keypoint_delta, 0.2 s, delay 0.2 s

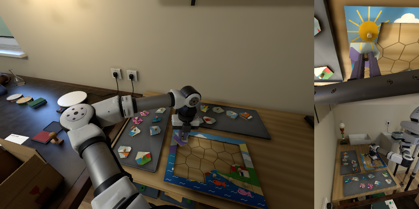R 119 488 366, 0 100 -6, 100 0 0, 11. Base. Camera 561, 0 62 78, 100 0 0

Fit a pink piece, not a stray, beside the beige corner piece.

R515524475515499494492499502 B500500500
